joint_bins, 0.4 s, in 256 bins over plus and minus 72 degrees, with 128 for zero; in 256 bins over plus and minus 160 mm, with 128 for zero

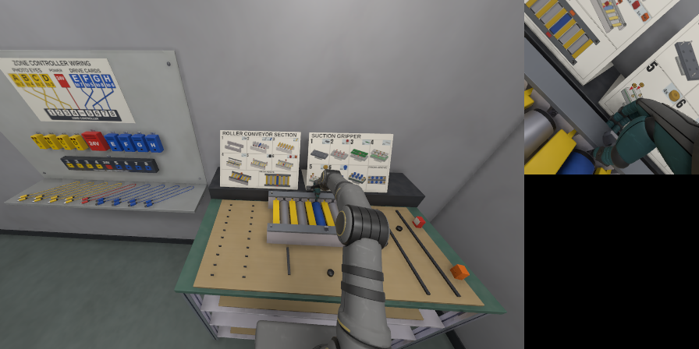R joints 11 51 6 63 -3 30 -6, 681 -67 109, -1 -3 -100, 100 -3 -1, 30, tips 13 17 104, 17 60 105, 4 60 105. Torso joints 578. Base. Camera 27 164 715, 80 5 -60, 6 -100 0

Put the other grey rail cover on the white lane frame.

128 128 128 127 128 128 128 126 127 104 134 128 145 131 128 140 131 128 128 128 128
